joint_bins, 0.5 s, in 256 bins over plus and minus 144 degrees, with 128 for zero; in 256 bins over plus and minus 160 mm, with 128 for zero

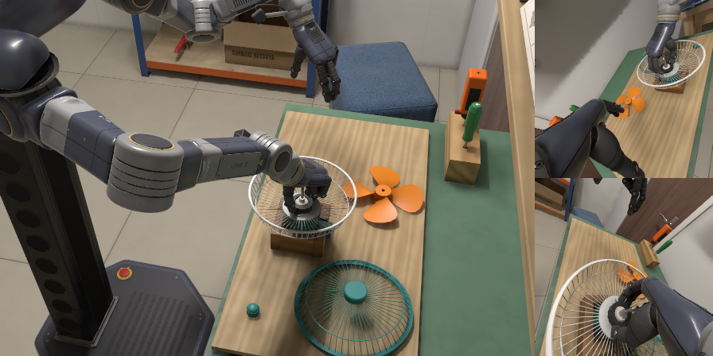R joints 26 95 -119 88 92 -24 6, 512 -16 121, 0 0 -100, 55 83 0, 41, tips 15 18 125, 24 75 126, 6 75 125, -10 41 57, -22 41 52. L joints 64 52 -58 104 65 -88 -15, 481 257 218, 0 -1 -100, -81 58 0, 96, tips 15 12 123, 24 -106 124, 7 -106 125, -10 -40 66, -21 -39 60. Torso joints 623. Base. Camera 642 -917 1052, -16 70 -69, 98 22 0

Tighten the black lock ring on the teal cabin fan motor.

126 129 128 134 97 119 176 68 129 138 125 127 123 126 127 123 126 128 129 127 128 129 127 128 128 128 128 128 128 128 255 128 128 128 128 128 128 128 128 128 128 128 128 128 128 128 126 128 128 128
